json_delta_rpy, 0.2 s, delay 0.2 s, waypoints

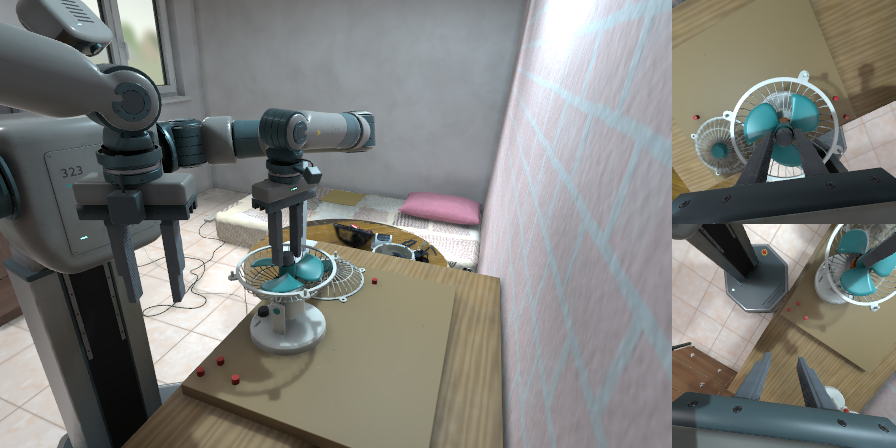R 449 -128 296, 0 0 -100, 82 58 0, 48. L 447 165 220, 0 0 -100, -14 -99 0, 40. Base. Camera 889 -386 611, -46 79 -41, 85 52 3

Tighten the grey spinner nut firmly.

{"right": {"position": {"x": 0.3, "y": 0.0, "z": -0.5}, "rotation": {"roll": 0.1, "pitch": 0.3, "yaw": 0.0}}, "left": {"position": {"x": -0.6, "y": -0.6, "z": 0.1}, "rotation": {"roll": 0.2, "pitch": -0.4, "yaw": 37.0}}, "base": {"forward": -0.6, "left": -0.5, "turn_left": 0.0}}
